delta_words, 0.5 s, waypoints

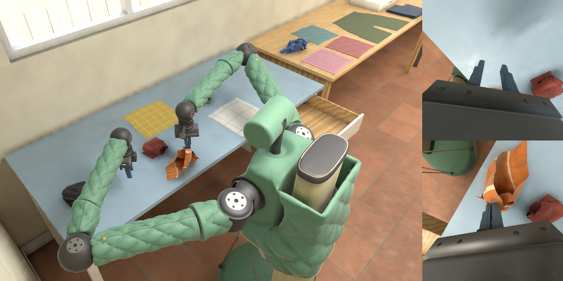R -121 1104 1221, 1 100 0, -100 1 -8, 1. L -380 1128 1072, 1 100 1, -7 -1 100, 36. Base. Camera 2031, -1 66 75, 100 1 0

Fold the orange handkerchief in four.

R right 17 down 2 away 21 cw 21 close 1 L right 48 down 12 away 31 tipaway 0 B500500500
